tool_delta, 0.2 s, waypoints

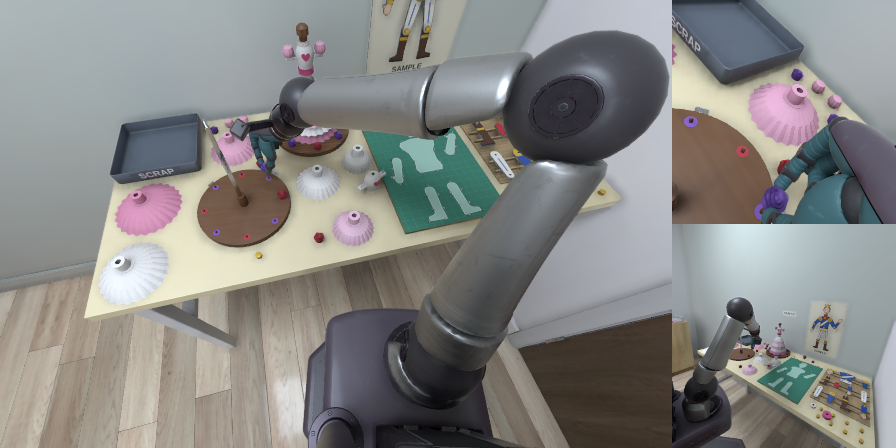R -168 484 457, -16 98 -12, -62 0 79, 8, tips 15 29 124, 16 61 125, 7 45 62, -10 43 56, -22 41 51. Base. Camera 547, 0 86 52, 100 0 0

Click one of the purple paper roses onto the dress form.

R492501527500500502492t502515495i503485495m500500500r500500500l501499501 B500500500
